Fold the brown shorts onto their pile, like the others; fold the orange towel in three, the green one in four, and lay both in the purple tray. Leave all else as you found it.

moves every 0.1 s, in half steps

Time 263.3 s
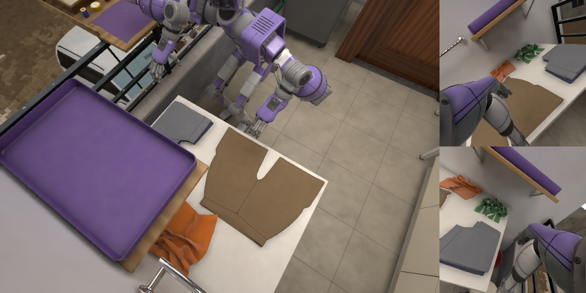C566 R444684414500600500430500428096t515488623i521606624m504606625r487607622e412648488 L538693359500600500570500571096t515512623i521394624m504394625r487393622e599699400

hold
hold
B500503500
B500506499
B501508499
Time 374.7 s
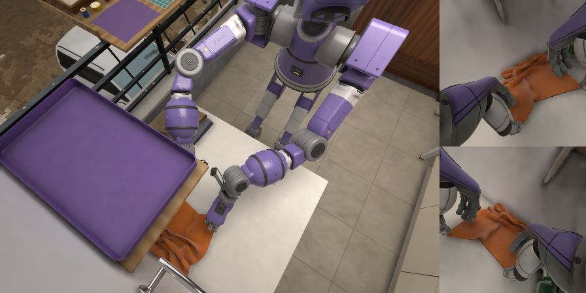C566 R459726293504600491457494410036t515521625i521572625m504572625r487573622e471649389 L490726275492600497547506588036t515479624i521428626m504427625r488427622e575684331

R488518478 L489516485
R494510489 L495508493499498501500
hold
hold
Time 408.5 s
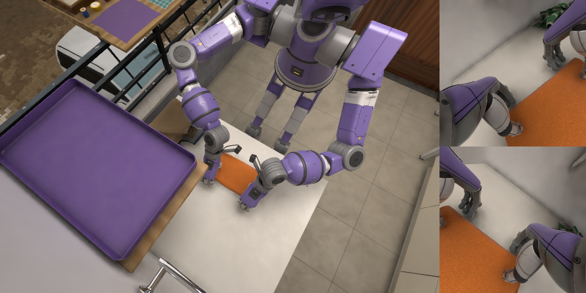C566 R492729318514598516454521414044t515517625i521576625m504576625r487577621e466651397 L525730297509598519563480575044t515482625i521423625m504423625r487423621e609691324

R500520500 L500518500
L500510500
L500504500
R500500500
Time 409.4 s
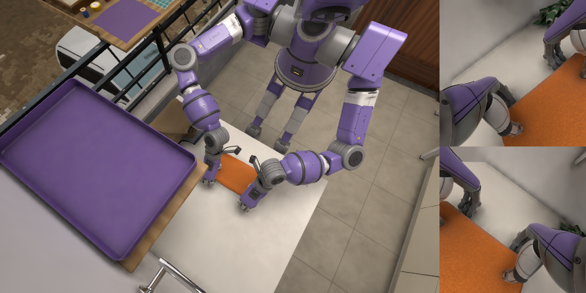C566 R492732318513598513454517413044t515517625i521576625m504576625r487577621e466653397 L525732297508598517563482576044t515482625i521423625m504423625r487423621e610692326

R501504501490500505500 L501504501492500509500
Rt500501500
Lt500501500
hold
R500502500
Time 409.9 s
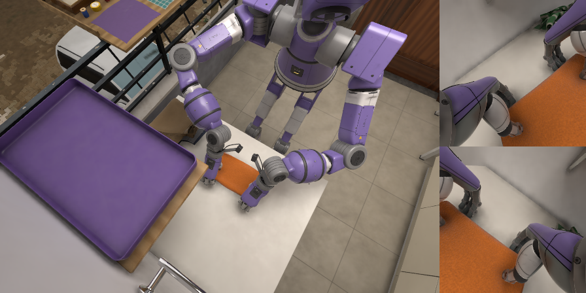C566 R492733318511599509454513412044t515517625i521576625m504576625r487577621e466654398 L525733297504599513564487576044t515483624i521423625m504423625r487423621e612693327

Rt500504500i500497500m500497500r500497500 Lt500497500i500503500m500503500r500503500
R501502501t500506500i500495500m500495500r500495500 L501502501t500495500i500505500m500505500r500505500
R503504503501500499500i500495500m500495500 L502504504501500499500t500495500i500505500
R502504504t500506500i500495500m500495500r500495500 L502504504503500497500t500495500i500505500m500505500r500505500
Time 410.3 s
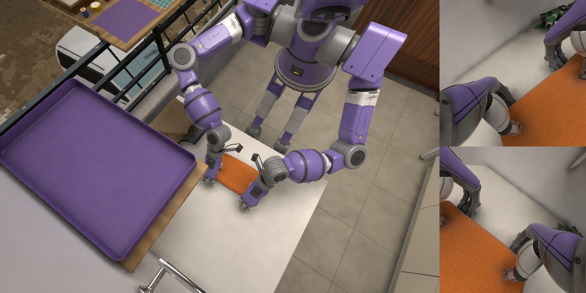C566 R493733319511599510454514412036t515520625i521571625m504571625r487572621e466654398 L526733297504599514563486576036t515480625i521428625m504428625r487428621e612693327

R502504504504500498500t500506500i500495500m500495500r500495500 L502504504504500496500t500495500i500505500m500505500r500505500
R502504504504500498500t500506500i500495500m500495500r500495500 L503504503t500495500i500505500m500505500r500505500
R503504503504500498500t500506500i500494500m500495500r500495500 L503504503503500497500t501495500i500506500m500505500r500505500
R503504503504500498500t501507500i500494500m500495500r500495500 L503504503503500497500t501494500i500506500m500505500r500505500
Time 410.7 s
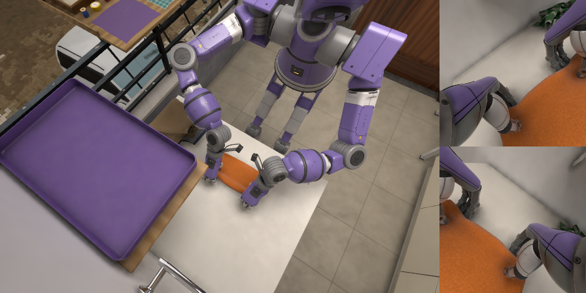C566 R494733320513598513454517413026t514525625i521566626m504566625r487566621e466654398 L526733298506598516563483576028t515476625i521433626m504434625r488434622e612693326

Rt501507500i500494500m500495500r500495500 L502504504503500497500t500494500i500507500m500505500r500505500
R501504501504500498500t501508500i500493500m500495500r500495500 L502504504503500497500t500493499i500507499m500505500r500505500
R503504503t501503499i500493499m500495500r500495500 L500504503504500496500t501493499i500507499m500505500r500505500
R503504503504500498500i500492499m500494500r500495500 L501504501t501493500i500507500m500505500r500505500
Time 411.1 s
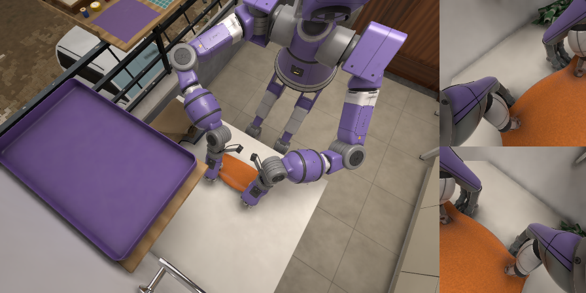C566 R494733320513598515454520413018t514527625i522560626m504560626r487560622e466653397 L527733299509598518563480575016t514472625i521441625m504440625r487440622e611693326

Ri500492499m500494500r500495500e501494496 L501504501504500498500t501494500m500505500r500505500
R501504501503500497500m500494500r500495500 L503504503504500498500t501493500i500505500m500505500r500505500
R503504503503500497500i499493500m500494500r500495500 L502504504504500496500t501497499i500508499m500506500r500505500
R503504503504500498500i499493499m500494499r500495500 L502506504m500506499r500505500
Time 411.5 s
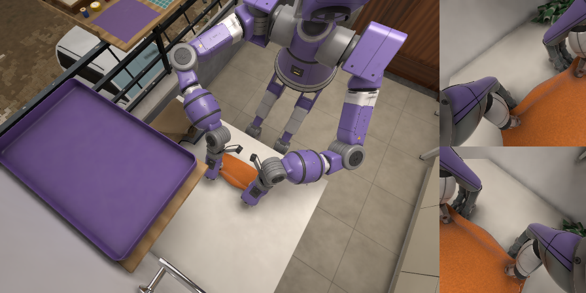C566 R494733321515597517454523414012t514526625i521554626m504554626r487554622e466652397 L527733299511597521562477575011t514471625i522445627m504444626r487446622e610692326

R503504503504500498500i499492498m500493499r500495500 L502506504503500497500i499509498m500507499r500506500
Rt501504499i500495498m500498499r500494500 Lm500507499r500506500
Rt502513497i499493497m500497498r500495500 Li499503499m501507499
Rt502521495i499490496m501496497 Lt501490498i500505498m501503498r500503499
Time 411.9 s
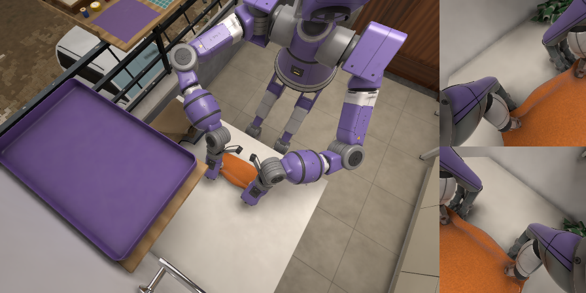C566 R495733321516597519455524414010t514526625i521551626m504551625r487548622e466652396 L527733300511597522562476575009t514474625i521450626m504450626r487452622e609692326

Rt503526493i498487495m501494497 Lt502481496i499509497m501504498
Ri499487495 Lt503474492i499512495m500506496
Ri499486495m500493497 Lt503472491i498513494
Rt503524492i500486494 Lm501507496
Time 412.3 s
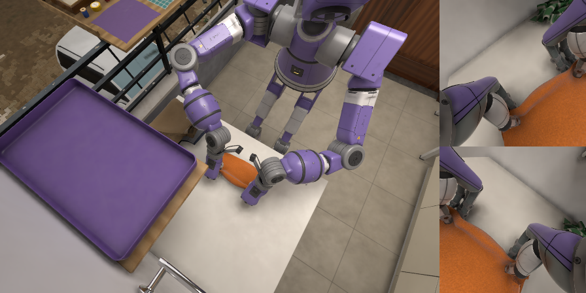C566 R495733321516597519455524414008t514528625i521551626m504551626r487548622e466652396 L527733300511597522562476575005t514469625i520450625m503449626r487453621e609692326

Ri498486494m500492496
Rt503525492i498486494
hold
hold
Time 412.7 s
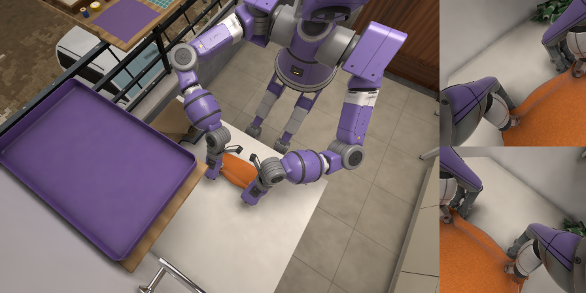C566 R495733321516597519455524414007t515528625i525549625m503551626r487548622e466652396 L527733300511597522562476575005t514469625i517450625m505449626r487452621e609692326

Rt502526492i495486494m502491497
R500500500 L501500499
R501494501499500501500 L503496500499500501500
R500486503494500503500m501492496 L501488501497500503500
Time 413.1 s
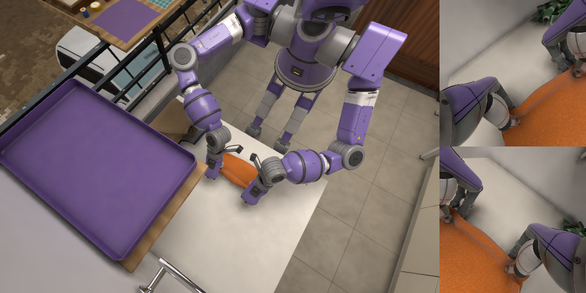C566 R495732321516597518454523414006t514528625i519550625m504549626r487547622e466652397 L527732300511597521562477575004t514469625i517450625m505449626r487453621e610692326

R502478504493500505500i500485494 L503478503494500503500
R503470506490500505500 L506470505492500506500
R505464507490500505500 L507464507490500508500e522492493
R506460508489500506500 L506460508490500508500
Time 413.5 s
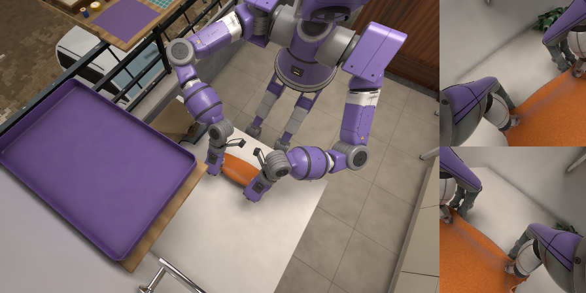C566 R496726322512599511454516413006t515528625i520550625m504549626r487547622e464650400 L528726301506599515563484576004t514469625i517450625m505449626r487453621e613692325

R505458510489500506500 L506458508490500508500
R508462512489500506500 L508462512490500508500t503477492
R508460512489500506500e490480518 L509462514489500509500
R509462514489500506500e491482516 L511464512492500509500
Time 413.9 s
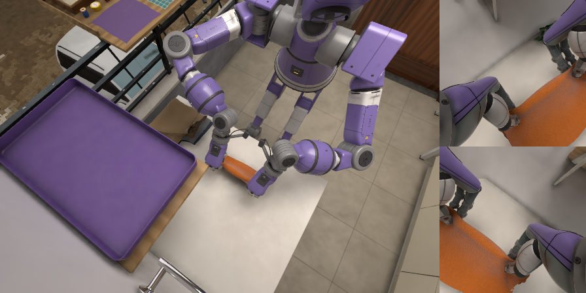C566 R497717325507600503453506412006t515529625i520550625m504549626r487547622e462646403 L530717303500600508564494577004t514468624i517450625m505449626r487453621e617691325

R508468512490500505500e492486515 L509466511493500507500
R506476511493500505500 L508474510493500505500
R505482507494500503500 L505482507494500503500
R503488506 L503488506
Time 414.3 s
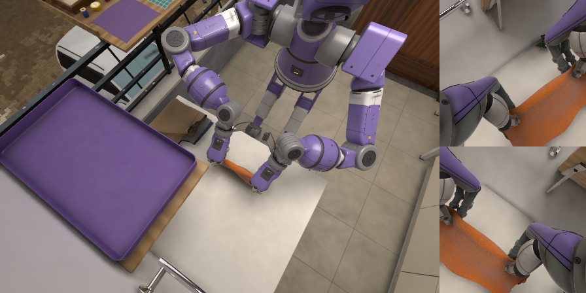C566 R498713326505600498453500412006t515529625i520550626m504549626r487547622e461644406 L531713305497600504564499577004t514468624i517449625m505449626r487453621e619690324

R502494504
hold
L500500500
hold
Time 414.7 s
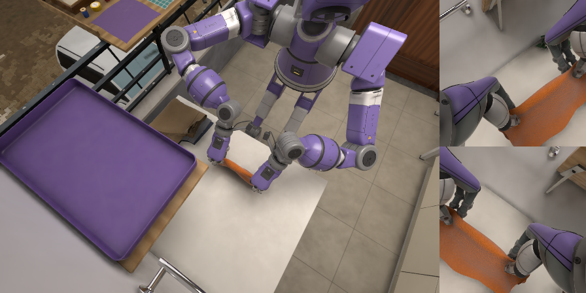C566 R498712327505600498453500412006t515529625i520550626m504549626r487547622e460644406 L531712305496600504564499577004t514468624i517449625m505449626r487453621e619690324

R500498500 L500498500
R500488497e500518508 L500488500499500501500e499498507
R500472497499500501500e504530520 L499472499e495490517
R499456499e510522525 L499454499499500501500e493474523
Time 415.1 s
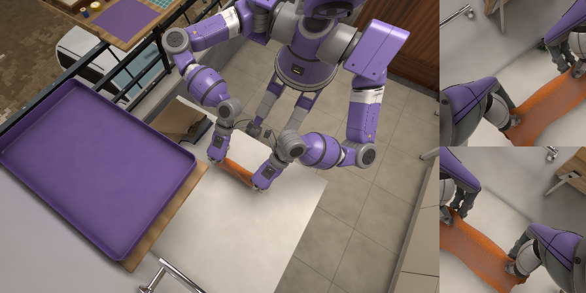C566 R498709326504600497453500412006t515529625i520550626m504549626r487547622e461647408 L531709305496600503564500577004t514468624i517449625m505449626r487453621e619689326

R497444500499500501500e514508523 L499444499499500501500e491462522
R499438499499500501500e517500523 L500438497e490458520
R500446500499500501500e518494519 L501446499497500500500e494458519
R500452500e519486517 L500452500e497456519
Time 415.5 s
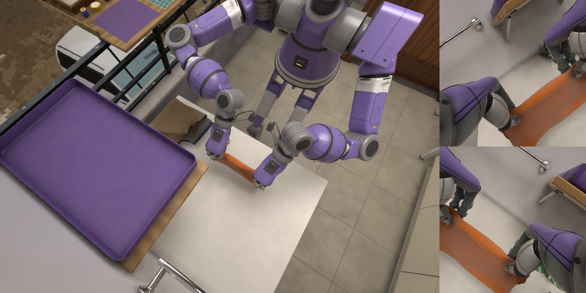C566 R498695326503600496453498412006t515529625i520550626m504550626r487547622e464647412 L530695305495600501564502577004t514468624i517449625m505449626r487453621e617681330

R500458500e522480517 L500458500e500454521
R500460500e525480517 L500460500e498454523
R500460500e526482519 L500460500e500454524
R501464501e534488520 L501464501e499456528
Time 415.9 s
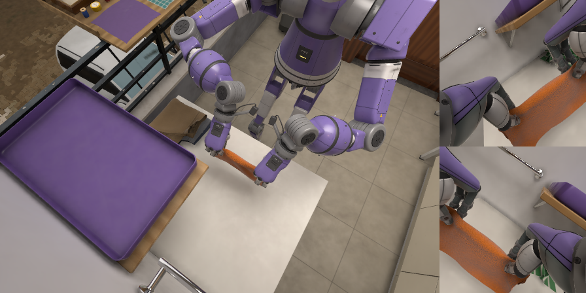C566 R498685326503600496453498412006t515529625i520550626m504550626r487547622e469643415 L530685304495600501564503577004t514468624i517449625m505449626r487453621e616671334

R503478503501500499500e538494521 L503478503501500499500e499460534
R502494504e539506519 L503494503504500498500e499472534
R500510503501500499500e529520513 L503510503e498492523
R501516501e513520504 L500514503
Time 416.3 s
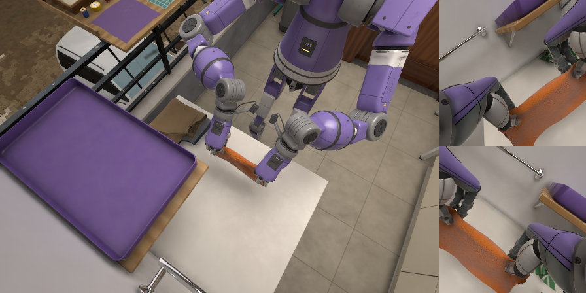C566 R498685327505600498453500412006t515529625i520550626m504549626r487547622e477644419 L531686305496600504564500577004t514468624i517449625m505449626r487453621e616665341

Re501510499
hold
R499494501500500500500 L500494500500500500500
L500496500
